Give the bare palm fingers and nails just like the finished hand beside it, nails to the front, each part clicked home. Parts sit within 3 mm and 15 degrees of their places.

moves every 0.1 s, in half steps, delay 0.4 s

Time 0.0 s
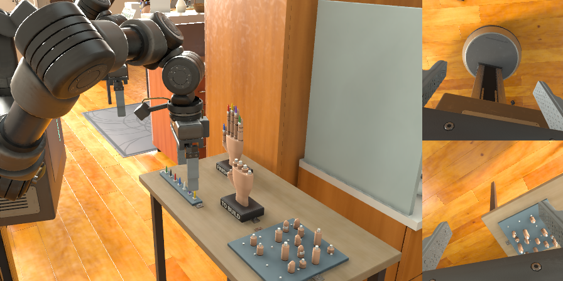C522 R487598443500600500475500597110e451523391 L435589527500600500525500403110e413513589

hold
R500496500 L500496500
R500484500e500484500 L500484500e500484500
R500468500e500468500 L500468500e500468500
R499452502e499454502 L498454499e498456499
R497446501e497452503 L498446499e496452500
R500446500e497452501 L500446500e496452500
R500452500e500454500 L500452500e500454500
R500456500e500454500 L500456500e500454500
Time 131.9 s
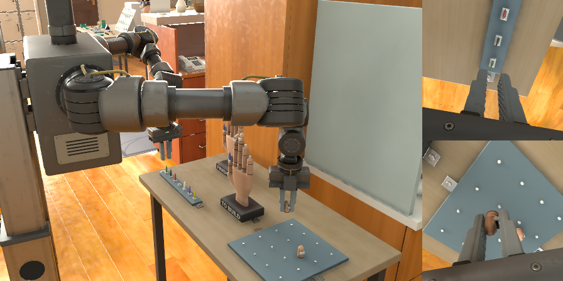C522 R551657508500600500599500483017e534561456 L454666607500600500415500448015e431564654

R461432550499602502500e482436543
R462428552501602503500e480440544
R462430552500604500500e475438544
R462430552500604500500e473440545
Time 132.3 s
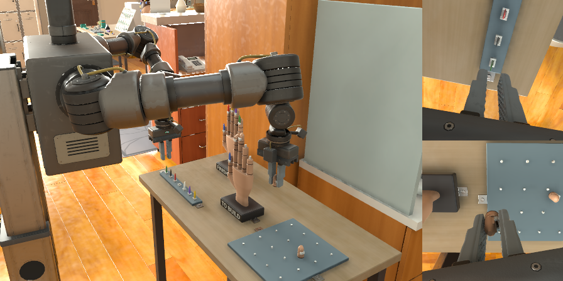C522 R544641518501600500564500423017e533549463 L454665607500600500415500448015e431563654

R459432553500602500500e471446545
R459434553500600500500e469450544
R460442551500592500500e467452545
R464454546501580503500e470462540
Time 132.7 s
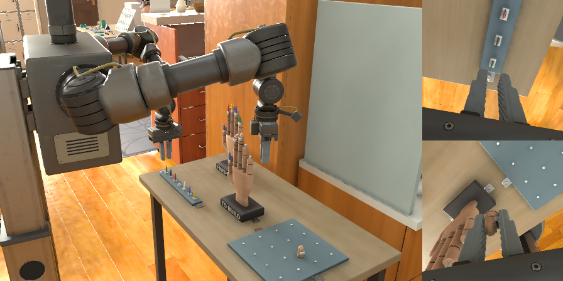C522 R536627529500600500497500400017e529537471 L454666607500600500415500448015e431564654

R475480534501558503500e478478530
R486502521500538500500e491498520
R495510507500520500500e497502509
Re501504503
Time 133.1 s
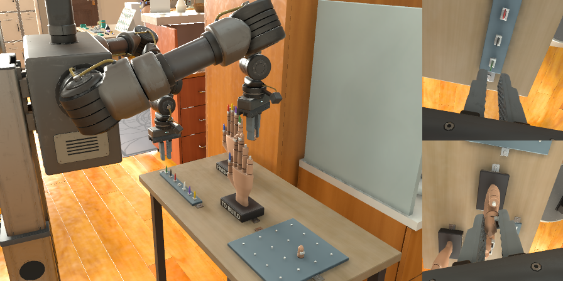C522 R528614539501600500435500424017e523526481 L454666607500600500415500448015e431563654

hold
R498500499
hold
R500514500
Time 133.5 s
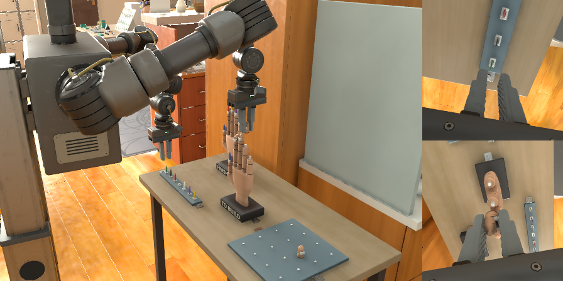C522 R524613544500600500415500448017e520524485 L454666607500600500415500448015e431564654

R500536500
R500550500
R500546500
R503536499
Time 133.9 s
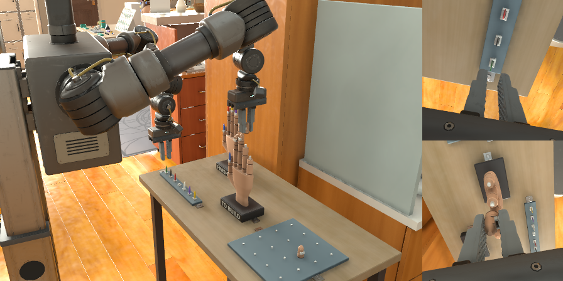C522 R524613544500600500415500448017e520524485 L454666607500600500415500448015e431563654

R501532498
R498526499
R500530500
R502524501
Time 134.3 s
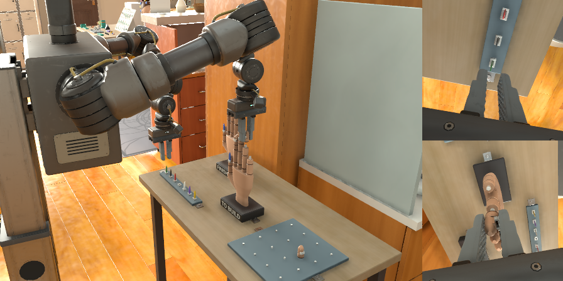C522 R524621544500600500415500448017e522529486 L454666607500600500415500448015e431564654

R501518498
R501512498
R501504498
R501500498
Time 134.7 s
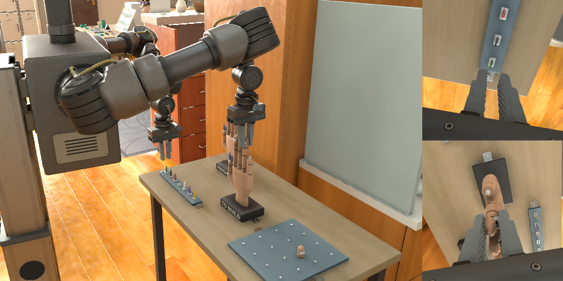C522 R524625544500600500415500448017e523533487 L453666607500600500415500448015e431564654

hold
hold
R501498498500500500513
hold
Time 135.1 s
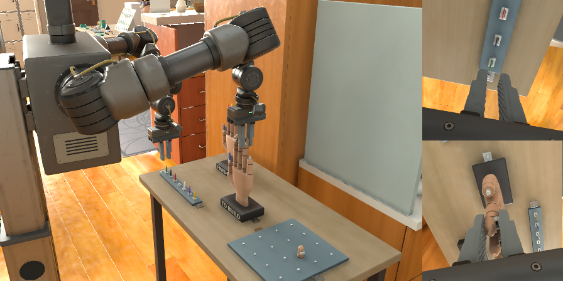C522 R524625544500600500415500448017e523533487 L454666607500600500415500448015e431564654

hold
hold
R500500500
hold
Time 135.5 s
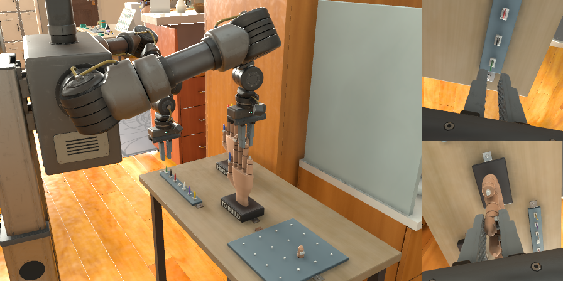C522 R524625544500600500415500448017e523533487 L454666607500600500415500448015e431564654

R499496502
R500472500
R501444498500498500500e486454493
R504416489500488500500e481436482
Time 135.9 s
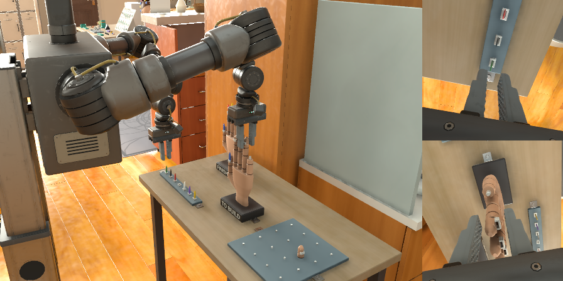C522 R525625544500600500415500448030e523532486 L454666607500600500415500448015e431563654

R511408474500476500500
R530442447500466500500
R546494421500458500500
R554538409500452500500
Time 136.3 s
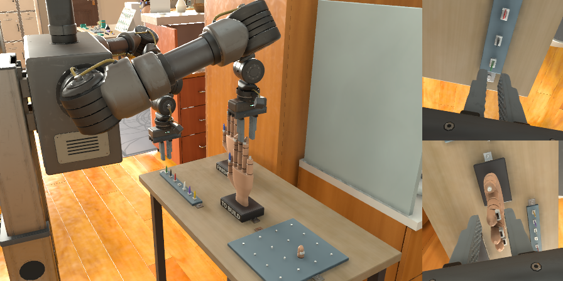C522 R525618544500600500415500447030e522529486 L454666607500600500415500448015e431564654

R554560411500452500500
R546570419498452499500e525528443
R543576422498452499500e523532449
R542576426500452500500e522538451
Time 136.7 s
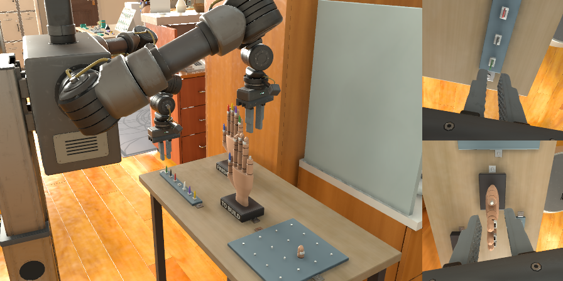C522 R531609532500600500432500427030e521520476 L453666608500600500415500448015e431564654

R542580426500452500500e526558446
R543582428500452500500e527572444
R542586430500452500500e524578447
R540586431501452498500e518574451
